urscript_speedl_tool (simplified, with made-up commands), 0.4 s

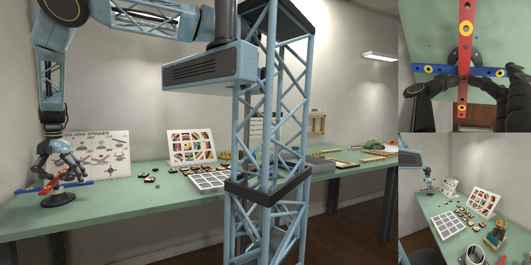R -615 292 750, -3 100 0, 93 2 37, 16, tips 0 -22 159, 30 98 175, 0 16 160, -30 94 176. Base. Camera 392, 0 12 99, 100 0 0

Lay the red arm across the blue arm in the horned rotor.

speedl(in_tool([-0.001, 0.001, 0.020, 0.00, 0.00, 0.00]), a=5)
rq_move(254)
set_thumb([0.000, 0.000, 0.000])
set_index([0.000, 0.000, 0.000])
set_middle([0.000, 0.000, 0.000])
set_ring([0.000, 0.000, 0.000])
set_base([0.000, 0.000, 0.000])
